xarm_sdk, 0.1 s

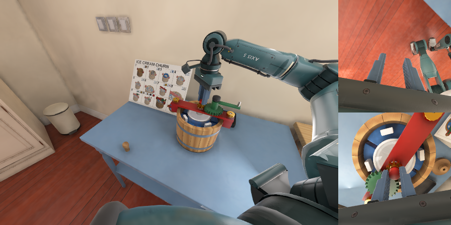R 442 -326 229, 0 1 -100, 100 -8 0, 20. L 387 331 273, 0 0 -100, -44 -90 0, 34. Base. Head -23 39. Camera 108 -34 503, 72 -30 -63, -39 -92 0
right.set_servo_cartesian([442.5, -326.3, 229.5, 179.8, -0.3, 85.4])
right.set_gripper_position(152)
left.set_servo_cartesian([387.1, 330.6, 273.1, -180.0, 0.1, -26.0])
left.set_gripper_position(263)
base.move(0.0, 0.0, 0.0)
head.move(-23.0, 38.9)

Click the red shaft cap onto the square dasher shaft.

right.set_servo_cartesian([442.7, -326.4, 221.9, 179.8, -0.3, 85.3])
right.set_gripper_position(74)
left.set_servo_cartesian([386.8, 330.7, 272.9, -180.0, 0.1, -26.0])
base.move(0.0, 0.3, 0.0)
head.move(-22.9, 38.9)
